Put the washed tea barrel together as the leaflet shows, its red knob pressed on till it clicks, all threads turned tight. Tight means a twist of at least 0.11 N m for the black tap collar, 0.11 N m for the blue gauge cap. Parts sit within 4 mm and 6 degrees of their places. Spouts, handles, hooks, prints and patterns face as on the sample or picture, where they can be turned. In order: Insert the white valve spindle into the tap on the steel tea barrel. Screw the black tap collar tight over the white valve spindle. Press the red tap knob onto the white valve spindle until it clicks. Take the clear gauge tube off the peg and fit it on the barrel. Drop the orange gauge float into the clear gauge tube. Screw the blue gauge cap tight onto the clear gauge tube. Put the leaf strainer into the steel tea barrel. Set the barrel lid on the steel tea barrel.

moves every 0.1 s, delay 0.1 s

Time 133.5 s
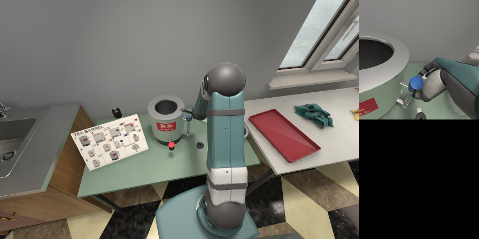C548 R519671413464592515540500591019t511524624i518571626m507545562e532549332

Rt499500500i500499500
Rt500498500i500502500
Rt500496500i500503500
Rt502489500i500509500m500499503
Rt504488500i499510499m500499506
Rt504492500i498505499m500500507
Rt503498500m500500506
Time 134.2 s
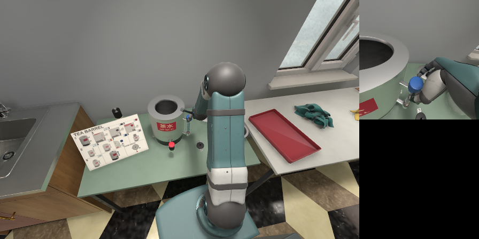C548 R520671413464592516541500591035t513513624i517581625m507544566e532549332

R502495500t501508500i498488500m499499507
R504486500500500499500t501512500
R514483501500499497500t501509500i500494500m500500502
R530489503500498493500t500503500i500497500m500500501
R543497505499498490500t500502500i500498500
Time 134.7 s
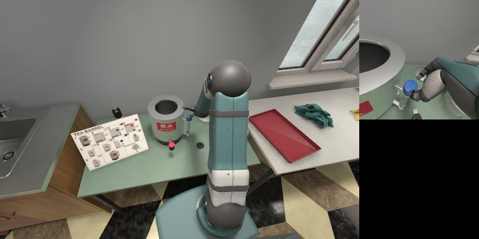C548 R524666414467593516540498592021t515521624i515572625m506543574e534546329

R549502505499497489500t500502500m500500501
R549507504499497489500t500507499i501492499m500500499
R548512504499497489500t501518496i502482495m500500497
R548517504498497489500t500503500i500496500m500501500
R548519505498497489500t500496501i499507501
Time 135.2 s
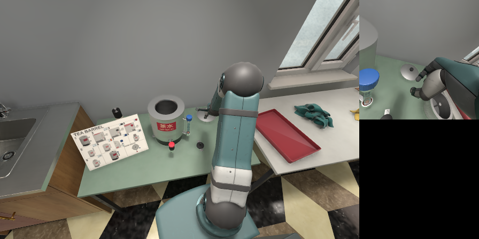C548 R549670417486598513534493594004t516532622i516559623m506543572e543548331

R547521504497497490500
R546522504497496490500m500500501
R546522504497496490500
R546523503497496490500
R545523503497496490500
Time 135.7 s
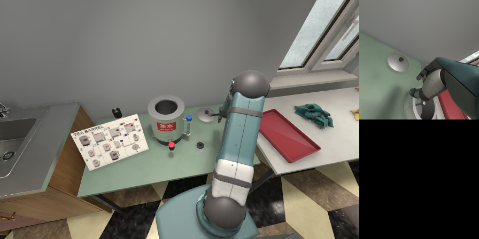C548 R574682419504600507526492596017t515525624i515570625m506544574e553558338

R545523504497496490500
R545523504497496491500
R545523504496495491500
R545523503496495490500
R545523503496495491500
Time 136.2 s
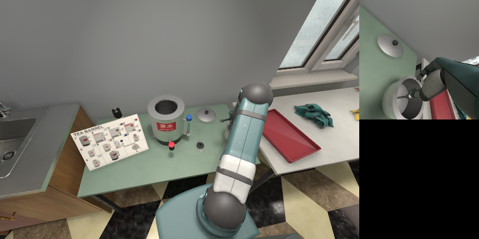C548 R599694422520598501516496599017t515524624i515570625m506544574e565571343

R541522503496495492500
R534520503497496493500
R523516502498497495500
R511512500499498497500
R504507500
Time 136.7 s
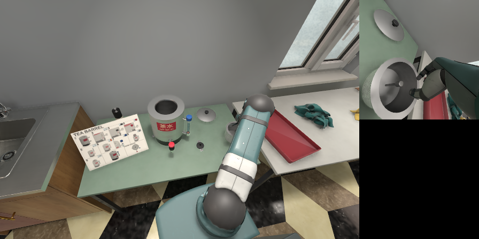C548 R616705423532595497509500600017t515524624i515570625m506544574e574585346

hold
hold
hold
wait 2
R496509500
R492517500500499500500
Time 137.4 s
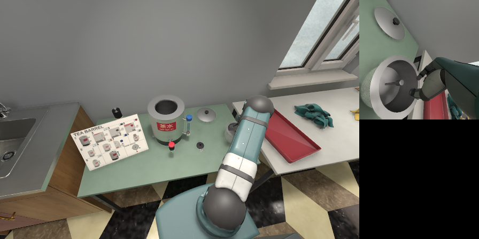C548 R617706423533594497508500600017t515524624i515570625m506544574e575587346

R492520501
R494518501500499500500
R497516500
R499515500
R500514500
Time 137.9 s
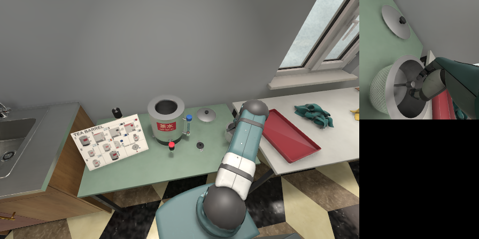C548 R614716423533594498507500600017t515524624i515570625m506544574e574594349

R499513500
R499507500
hold
hold
R500500500t500505500i500496500
hold
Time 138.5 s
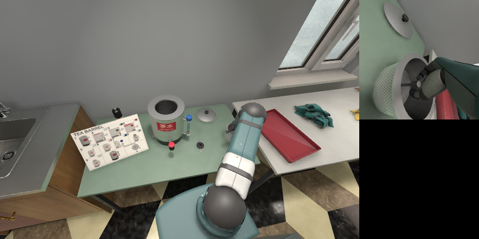C548 R614720423533594498507500600017t515524624i515570625m506544574e575598350

hold
Rt500504500i500496500
Ri500496500
Rt500503500i500496500
Rt499503500i500496500
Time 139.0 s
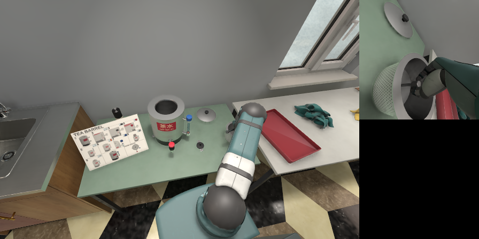C548 R614720423533594498507500600008t516531624i515564625m506544574e575598350

Rt499503500i500496500
Rt500505499i501494499
Rt502520492i503480492m500500497
Rt504533484i506468483
Rt505537481i507465480m500500497
Rt505537481i508465480m500500497
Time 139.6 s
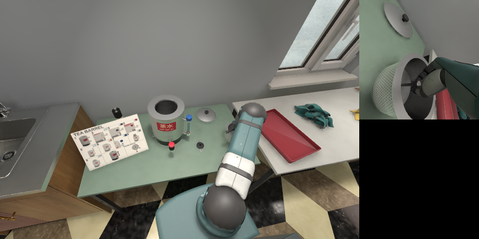C548 R614720423533594498507500600003t515534624i516560625m506544572e575598350

Ri507465480m500500497
Rm500500497
Rm500500497
hold
R500495500m500500497
R499487500
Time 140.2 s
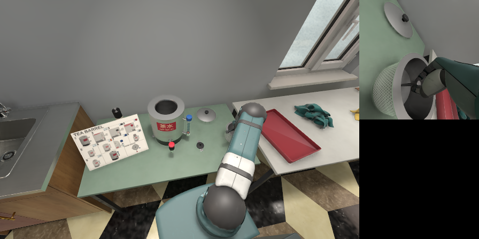C548 R614720423533594498507500600003t515534624i516560625m507544568e575598350

R493478500500499500500m500500497
R484471500500497500500
R475466502500496500500
R467465502500495500500m500501498
R463464502499494500500
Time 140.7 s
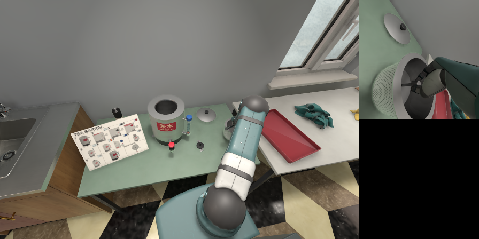C548 R608708424533594499503500600003t515534624i516560625m507544564e571586348

R462464502499494500500
R461464503500494500500
R461464503500493500500
R461464503499493500500
R460464502499493501500
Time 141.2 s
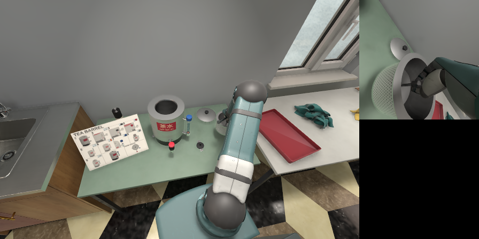C548 R588689425533594503491499600003t515534624i516560625m507545562e559568344

R460464502500494501500
R461464503500493500500
R461464503500493500500
R461464503500493500500
R461465502499493500500
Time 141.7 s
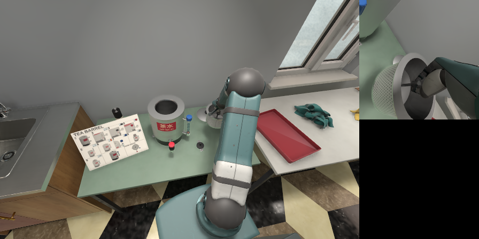C548 R569671426533594507480500598003t515534624i516560625m507545562e548554336

R461464503499493500500
R461464503500493500500
R460464503500493500500
R460464502500493500500
R461464502500493500500
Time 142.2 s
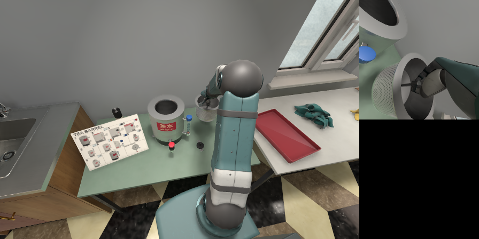C548 R548652427531594511467500594003t515534624i516560625m507545562e539545326

R460464502500493500500
R460465503500493501500
R458467503500493501500
R456471503500492500500
R453478503500491500500
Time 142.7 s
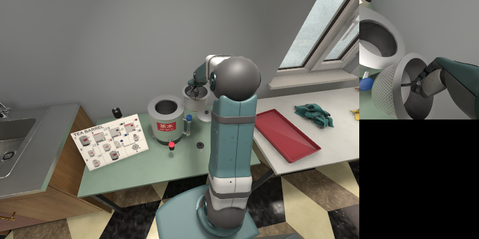C548 R525632428529594516453500588003t515534624i516560625m507545562e533540319

R449487503500491500500
R448498503500491500500
R448508503500491500500
R450515502500492501500
R453518502500493501500
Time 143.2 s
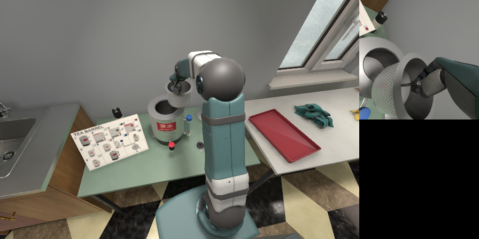C548 R499627430527594520439500579003t515534624i516560625m507545562e525541320

R459518502500494500500
R469518501500495500500
R480516500500497500500
R490511499
R496506499
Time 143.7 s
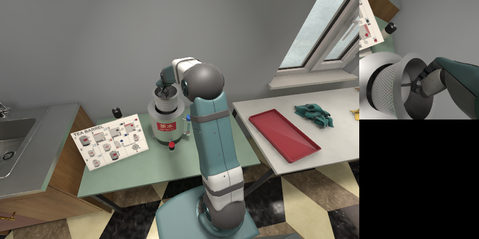C548 R482636431524595522432501573003t515534624i516560625m507545562e518547326

hold
R500500500501500500500
hold
R500499500500500500500
R500499500
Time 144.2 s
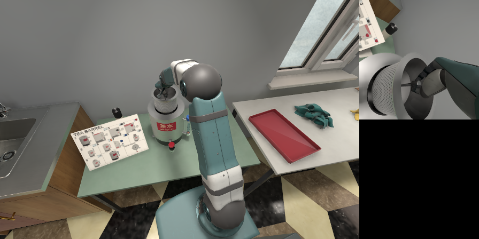C548 R480638431524594523431500572003t515534624i516560625m507545562e517548327

hold
hold
R501504499
R501509499501501501500
R501512499
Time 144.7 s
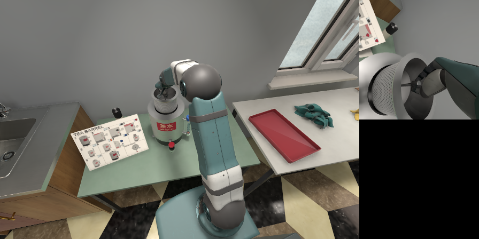C548 R480640431524594523431500573003t515534624i516560625m507545562e517548327

R500514500500500500500
R500519500
R500525500
R500528500
R500530500
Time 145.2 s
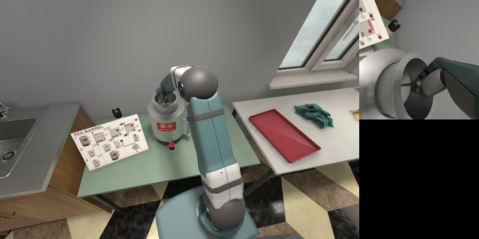C548 R480650431523595523431499573003t515534624i516560625m507545562e516551330

R500529499
R500528499
R500522499
R500515500
R500511500
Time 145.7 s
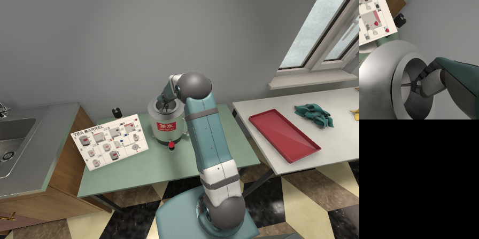C548 R480664431523595523431499573003t515534624i516560625m507545562e514557336

R500509500
Rt506537481
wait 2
R501501500t503520493i504481493
Rt499500500i500499500
Rt499498500i499502500
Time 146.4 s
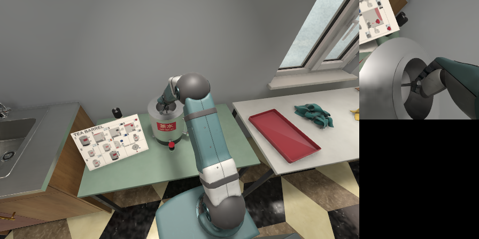C548 R480667431523594523431499573003t516534624i516560625m507545562e513559338

Rt499496500i499504500
Rt500491500i499508500m500500502
Rt500490500i499509500m500497504
Rt500494500i499505500m500499508
Ri500501500m500499509
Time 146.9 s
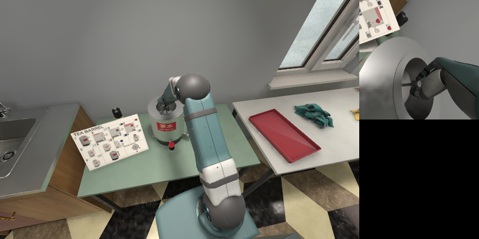C548 R480668431523594523431499573016t515526624i515568625m507544564e513559338

hold
Rt500501500m499500504
hold
hold
R500492500m500500501
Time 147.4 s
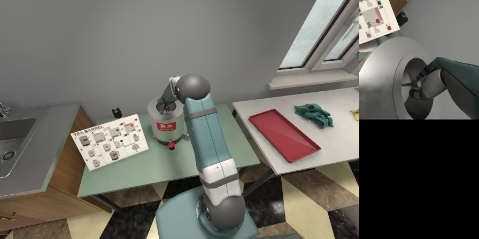C548 R480668431523594523431499573017t515524624i515570625m506543573e513559338

R500483500
R500476499
R500473499t500493500i500506500
R500469500t500491500i500509500
R500468501
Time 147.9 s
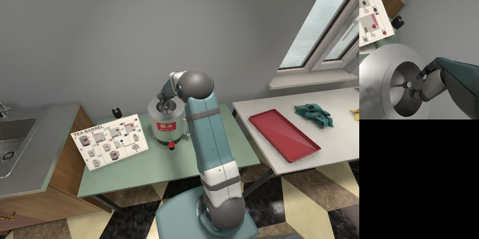C548 R480657431523594523431499573021t515521624i516573626m506543574e514555334

R500473500
R500481500
R500490501
hold
hold
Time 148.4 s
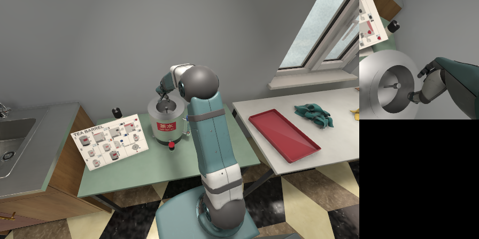C548 R480646431523594523431499573030t515515624i515579625m506543574e516550330

hold
B501500499
B507500491
R500500500 B519500475
R501501502 B532499457
B542498443
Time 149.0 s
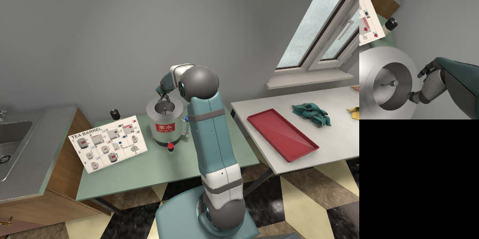C548 R480646431523594523431499573031t515515624i515579625m506543574e516550331

R501502504 B548497435
B550497434
B548497438
B541498446
B531499459
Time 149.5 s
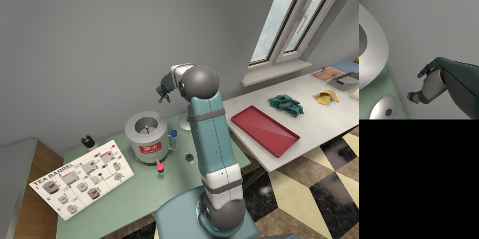C548 R480646431523594523431499573031t515515624i515579625m506543574e516550329

R501498497 B519499476
R500498496
R499498497
hold
hold
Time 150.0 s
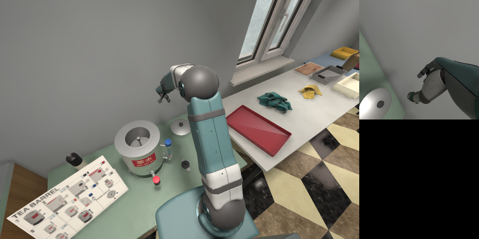C548 R480646431523595523431499573031t515515624i515579625m506543574e516550329

hold
R503509503500501500500
R507518504
R512530508500502500500
R515539511500503500500
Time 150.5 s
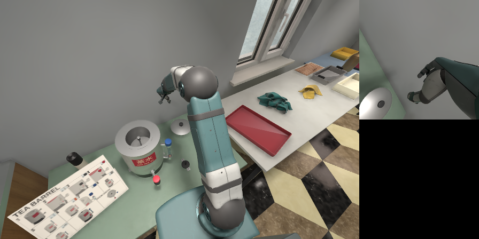C548 R481650432524594523432499573031t515515624i515579625m506543574e516552332

R516543512500503500500
R516543511500503500500
R517543511500503500500
R517544512500503500500
R517543512500503500500
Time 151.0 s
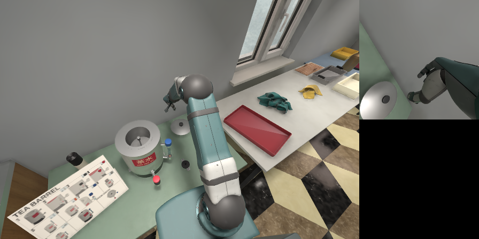C548 R489672438525595521436500577031t515515624i515579625m506543574e516564343

R517543511500503500500
R517543512501503500500
R517543512501503500500
R516543512500503500500
R517543511500503500500
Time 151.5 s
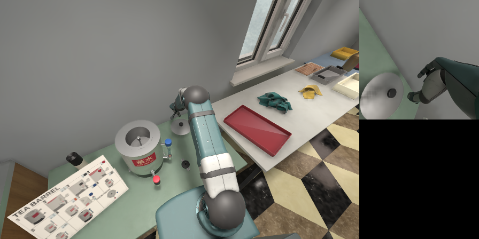C548 R498696444526595519441500581031t515515624i515579625m506543574e518582353

R517543511501503500500
R516542511501502500500
R513537509500502500500
R509530507
R505519504501501500500
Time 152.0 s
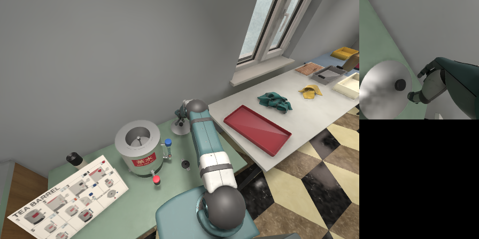C548 R507718450527595517445500584031t515515624i515579625m506543574e521604359

R503510501
R501504500
hold
hold
hold
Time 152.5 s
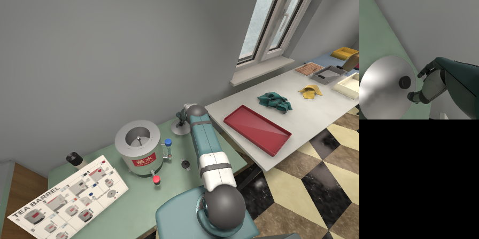C548 R508724451527594518446500584031t515515624i515579625m506543574e522610359

hold
R497505497500499500500
R494510495
R494513495500499500500
R495512497500499500500
R497511499
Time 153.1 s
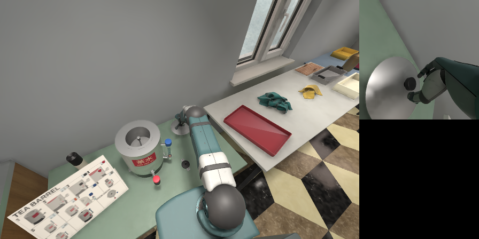C548 R506728450527594518445500584031t515515624i515579625m506543574e521612359

R499510499
R500506500
hold
hold
Rt500505500i500495500
hold
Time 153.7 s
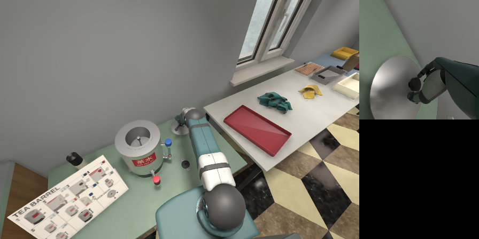C548 R506732450527594518445500583031t515515624i515579625m506543574e521616359

Ri500495500
Rt500504500i500495500
Ri500495500
Rt500503500i500495500
Rt500503500i500495500
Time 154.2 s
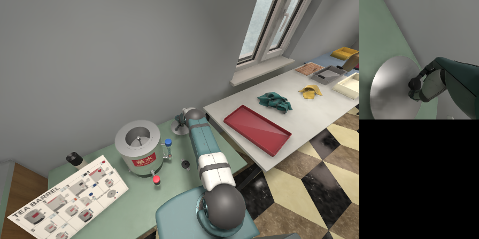C548 R506732450527594518445500583021t515521624i516571626m506543574e521616359

Rt500503500i500497500
Rt500505499i500493498
Rt501518495i502481494m500500497
Rt503530490i505470488
Rt503534488i505468487m500500497
Ri501468486m500500497
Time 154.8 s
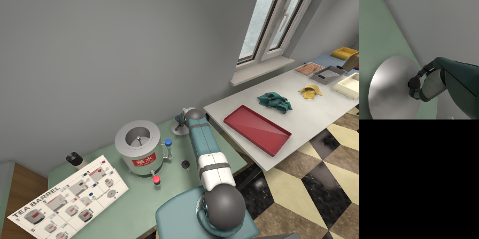C548 R506731450527594519445499583016t516523624i527566625m506543572e521616359

Rt505534487i492471487m500500497
Rt510534487m500500497
Ri504470487m500500497
hold
R500499500t506533488m500500497
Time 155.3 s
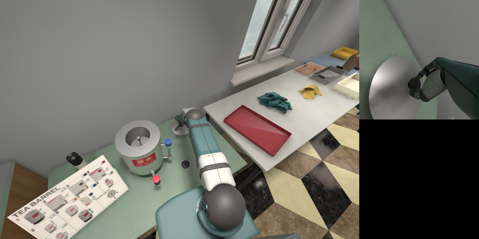C548 R506732450527594518445500583016t515524624i518567625m506543567e521616359

R499492500
R499484499
R495473497500499500500m500501498
R491466493500498500500
R486460490500497500500
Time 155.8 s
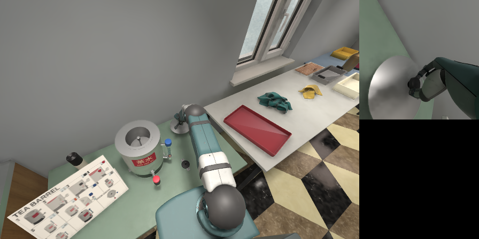C548 R504723448527594519444500583016t516524624i519567625m506544564e520609359

R483457487499497500500
R481455486499497500500
R481455486499496500500t506533487i501469486m500501499
R481455487500496500500
R480455486500496500500
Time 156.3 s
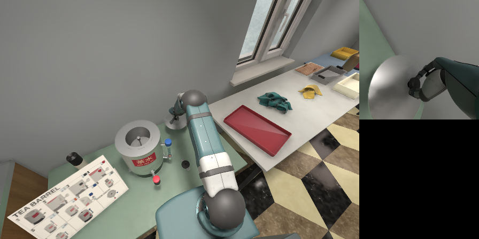C548 R496703442526594520439500579016t516524624i519567625m506545563e517586354

R481455486499496500500
R481455486499497500500
R481455486499497500500
R480456486500496500500
R480456486500496500500
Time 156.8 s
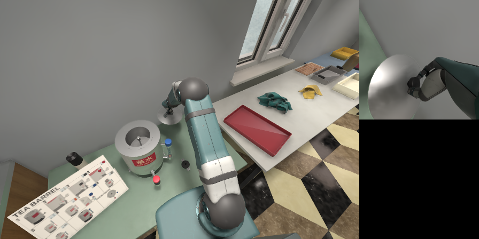C548 R485676434525594522433500575017t520524624i517567625m506545562e514567343

R480456486499496500500
R480455486499496500500t500533488i503469487
R480457484500496500500
R478460478500495500500
R477465473500494500500
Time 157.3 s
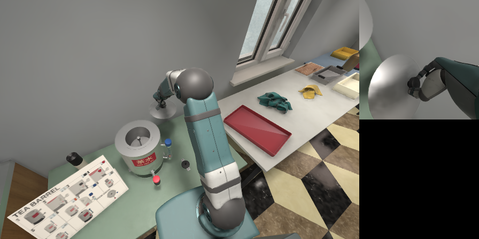C548 R474653426523594524428500569017t519524624i518567625m506545562e513552331

R476473467500494500500
R475481462499493500500
R476489458499493500500
R477496456500492500500
R477502454500492500500
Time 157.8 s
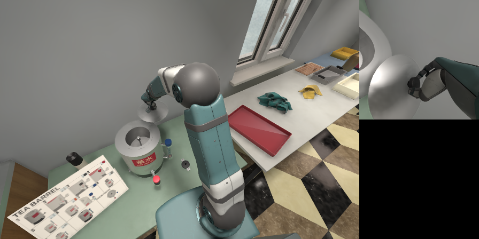C548 R462642406520594527420500559017t519524624i518567625m506545562e513542316

R478504454499492500500
R478505453499492500500
R478505453499491500500
R478505455500491500500
R480505459500491500500
